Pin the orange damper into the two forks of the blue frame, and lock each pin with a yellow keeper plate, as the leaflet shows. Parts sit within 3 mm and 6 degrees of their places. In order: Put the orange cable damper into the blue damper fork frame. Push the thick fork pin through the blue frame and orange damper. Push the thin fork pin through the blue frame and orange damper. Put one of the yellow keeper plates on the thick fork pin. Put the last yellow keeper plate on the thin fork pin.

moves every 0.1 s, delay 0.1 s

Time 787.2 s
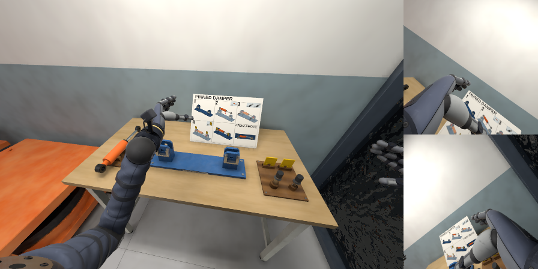C537 R612563306420510559556476579096t515488623i521606624m504606625r487607622l472604602e596628230 L480556366573512567561533428096t515512623i521394624m504394625r487393622l472396602e426626285 E513537

hold
B499500506
B497500520
L499500500 B495500539
R498499501 L497500499 B493500553
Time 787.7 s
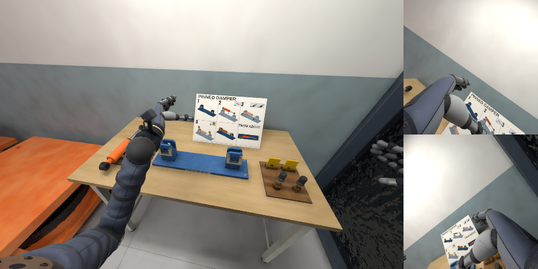C537 R612563306420510559556477579096t515488623i521606624m504606625r487607622l472604602e595628230 L480556366573512567561533428096t515512623i521394624m504394625r487393622l472396602e426626285 E513537

R497499501 B493500558
B493500554
B494500542
B496500524
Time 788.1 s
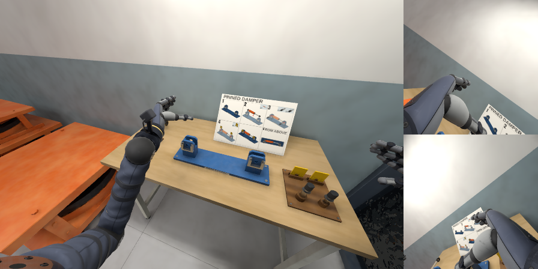C537 R612563306420511559556476579096t515488623i521606624m504606625r487607622l472604602e596628230 L480556365573512567561532428096t515512623i521394624m504394625r487393622l472396602e426626285 E513537

R502500499
R502500499 L502500501
hold
hold
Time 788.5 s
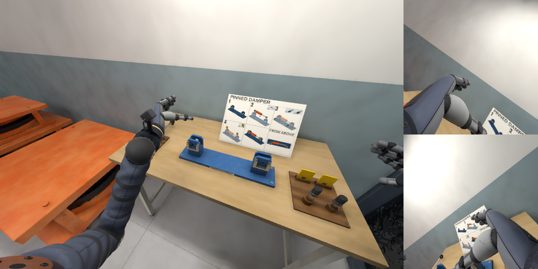C537 R612563306420510559556477579096t515488623i521606624m504606625r487607622l472604602e596628230 L480556366573512567561533428096t515512623i521394624m504394625r487393622l472396602e426626285 E513537

hold
E498500
E485500
E465500
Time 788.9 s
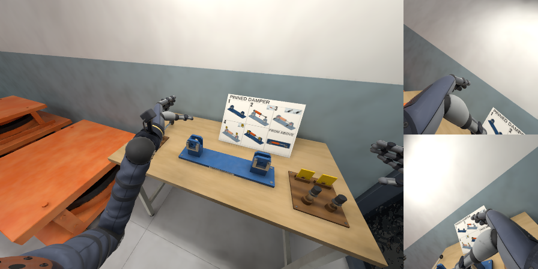C537 R611563307419510558555476580096t515488623i521606624m504606625r487607622l472604602e596628231 L478556365572512568562533429096t515512623i521394624m504394625r487393622l472396602e426626284 E512537

E451500
E456500
hold
hold
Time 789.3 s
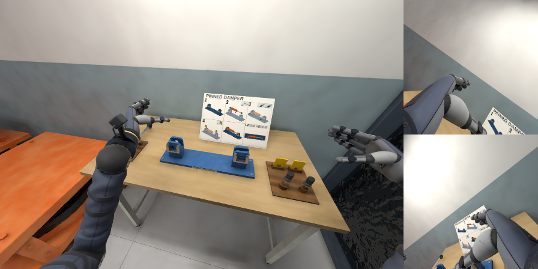C537 R595563326410510543540476589096t515488623i521606624m504606625r487607622l472604602e594628248 L454556359559512580574533441096t515512623i521394624m504394625r487393622l472396602e417626270 E502537

hold
hold
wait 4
R496498502500499499500
R491495505500498497500
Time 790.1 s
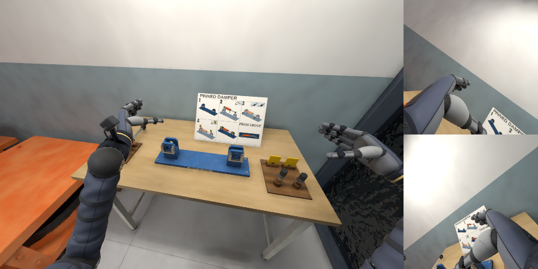C537 R593563327410511542538476589096t515488623i521606624m504606625r487607622l472604602e594627250 L452556359558512581574533442096t515512623i521394624m504394625r487393622l472396602e416626269 E501537

R485493508500496494500
R480491510499495492500
R475490511499494490500
R471489512499493487500
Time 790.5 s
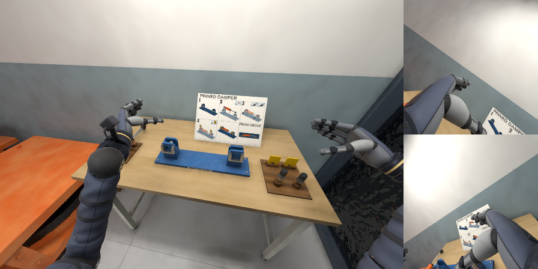C537 R586560331409520536530474592096t515488623i521606624m504606625r487607622l472604602e599623254 L452556359558512581575533442096t515512623i521394624m504394625r487393622l472396602e416626269 E501537

R467490512499493485500
R465493512498493483500
R465496511497493481500e525472515
R467500509497494479500e527468513
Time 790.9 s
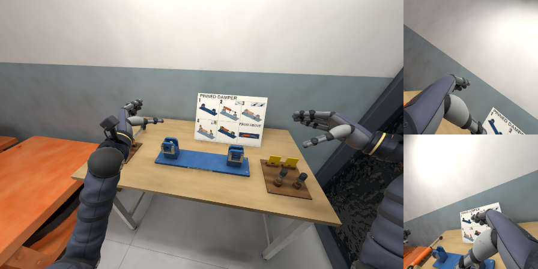C537 R572557336413542525513471595096t515488623i521606624m504606625r487607622l472604602e608613262 L452556359558512581575532442096t515512623i521394624m504394625r487393622l472396602e416626269 E501537

R471505508497495478500e526467511
R476510506496497477500e525465509
R482514505496498477500e524463506
R489518504495500477500e523463503
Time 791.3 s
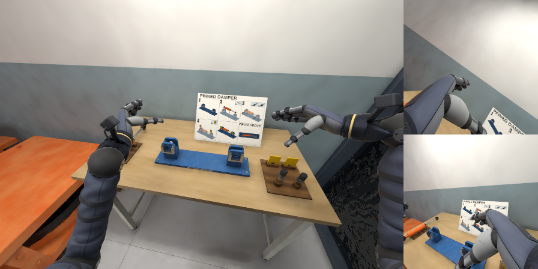C537 R561561338430569516498475597096t515488623i521606624m504606625r487607622l472604602e619598266 L452556359558512581575532442096t515512623i521394624m504394625r487393622l472396602e416626269 E501537

R498521503495502477500e522463499
R506523502495503478500e520463495
R513524501495504479500e518465492
R519524499494505480500e516468490
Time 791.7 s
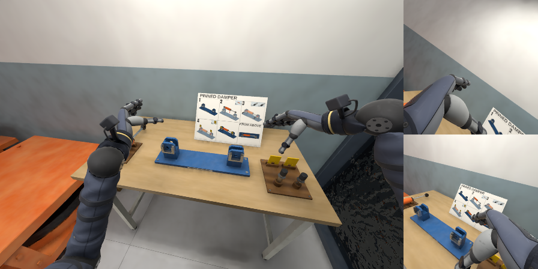C537 R562571340457590511493484599096t515488623i521606624m504606625r487607622l472604602e628582264 L452556359558512581575532442096t515512623i521394624m504394625r487393622l472396602e416626269 E501537

R523522498494506482500e516470486
R526520497495506484500e514473484
R527519495495506486500e511477485
R527517494496506488500e508481486
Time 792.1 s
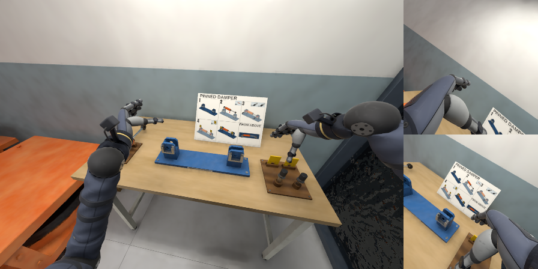C537 R573581338483598506499494600096t515488623i521606624m504606625r487607622l472604602e633571259 L452556359558512581575533442096t515512623i521394624m504394625r487393622l472396602e416626269 E501537

R525514493496506490500e507485486
R521511494497505492500e504488490
R517508495497504494500e504491491
R512505496498503496500e503493493
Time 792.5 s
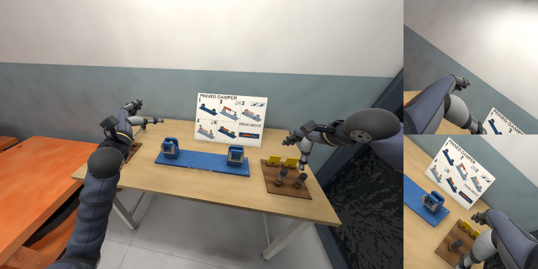C537 R583587336497600501506499600096t515488623i521606624m504606625r487607622l472604602e635565254 L452556359558512581574533442096t515512623i521394624m504394625r487393622l472396602e416626269 E501537

R507503498499502497500
R502501499
hold
R500500500
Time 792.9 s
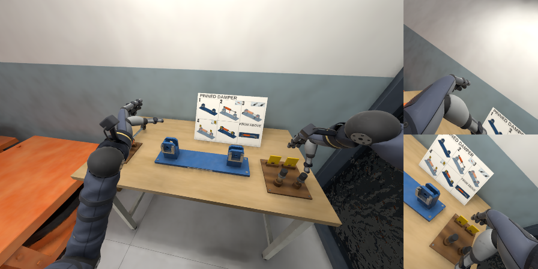C537 R586588335500600500508500600096t515488623i521606624m504606625r487607622l472604602e636564253 L452555359558512581574533442096t515512623i521394624m504394625r487393622l472396602e416626269 E501537

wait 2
Rr500499500
Ri501500500m501500500r500480501l501492504
Ri502500500m502500500r501448487l503463506
Rr502437457l507439486
Ri502500500r502457447l506445457
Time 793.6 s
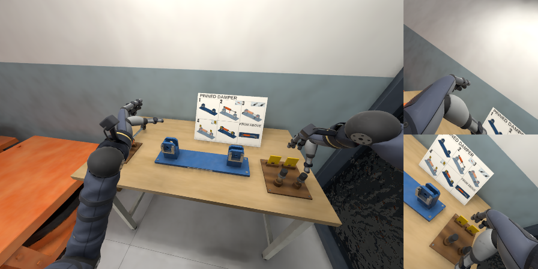C537 R586588335500600500508500600096t515488623i522605624m505606625r488569617l473581609e636564253 L452555359558512581574533442096t515512623i521394624m504394625r487393622l472396602e416626269 E501537

Rr502485460l505472453
Rr501498486l501496471
Rr500500498l500501491
R500502501t500504501i500493501m500496500r500500497l500501497 L499501500t500496501i500504501m500504500r500504500l500503502
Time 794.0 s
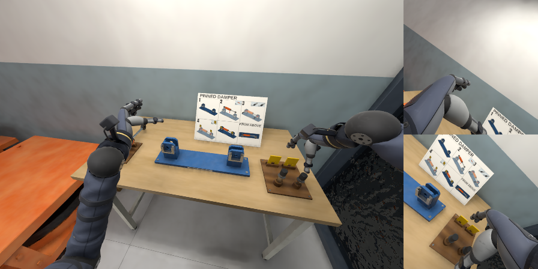C537 R586588335500600500508500600096t515488623i524605624m506606625r490540570l479539562e636564253 L452555359558512581574533442096t515512623i521394624m504394625r487393622l472396602e416626269 E501537

R500510505t500512501i500485501m500488500 L495504502497498501500t500489501i500512501m500512500r500512500l500509505
R501521509t500511501i500486501m500488500l500500499 L490508505494496502500i500512501m500512500r500512500
R502533511t500513500i500489500m500488500 L485512509491494504500t500487500i500512500m500512500r500512500l501509504
R501539511500500501500t500512500i500489500m500488500 L480515512488492505500t500496500i500501500m500501500r500506500
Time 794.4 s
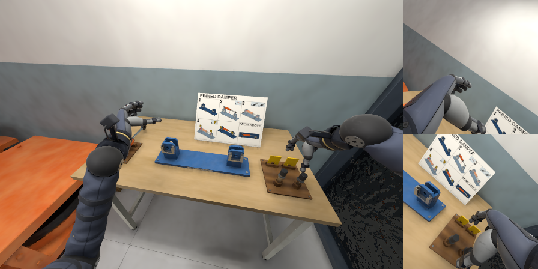C537 R587594338500600500508500600079t515499624i524591626m506595625r490540567l479539560e635566253 L449558360554518582576531443081t515502624i521407626m504405625r487405622l472404607e415624270 E501537

R501534506t500513500i500489500m500488500 L477517512486491506500t500485501i500507501m500504500r500506500l501505502
R500525502t500513500i500489500m500488500 L477518513486491506500t500497500i500500499m500501500l500503501
R500513499t500512500i500488500m501488500 L476518513486491506500t500486500i500507500m500505500e490488510
Rt500510500i500495500m501488500 L476518513486491506500t500503499i500499499e491487511
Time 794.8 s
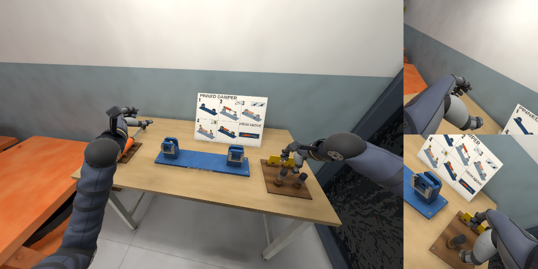C537 R587608340499600500508500600050t515514624i524578626m506581625r490540567l479539560e635569252 L439566366541538583581526447066t515491625i521412626m504409625r488412622l473410609e411620275 E501537

R500500500t500509500i500494500m500495500 L476519513485491506500t500495500i500504500e493488512
Rt500502500m500495500 L477519514485490505500t500506500i500499500e495489513
Rt500503500 L477518515486490506500t500504500m500501500
Ri500497499m500497499r500500499 L476519514486491506500
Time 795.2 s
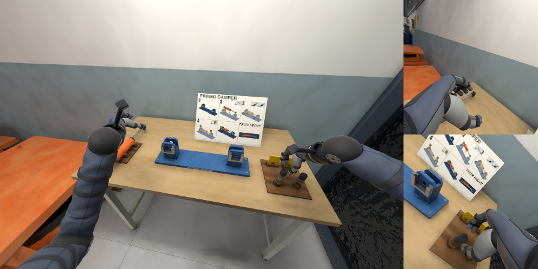C537 R587608340499600500508500600033t515522624i524570626m506571625r490540567l479539560e635569252 L428576371526558577586522454062t515490625i521414625m504412625r488412622l473412610e409615280 E501537

Rt500508499i499495499m500495499r500500497l500500498 L476519514486491506500
Rt500501500i500499500m500499500r500500499l501500500 L476519514486491506500
Ri500501500r500500501 L477518515486490506500
Rl500500501 L477519515486490506500
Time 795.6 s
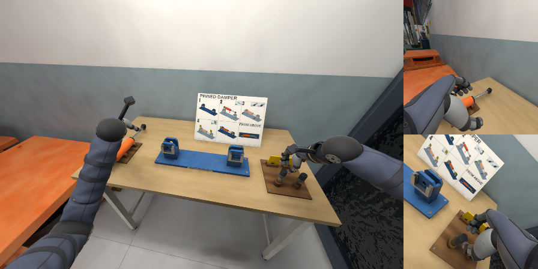C537 R587608340499600500508500600026t515527624i523567625m506568625r490540565l479539559e635569252 L417585377511575565590521461065t515493624i521413626m504412625r488412622l473412610e408610285 E501537

Rm500501500r500500501 L477519515486491506500
L476519514486491506500
L476519515486491506500
L476520515486490506500
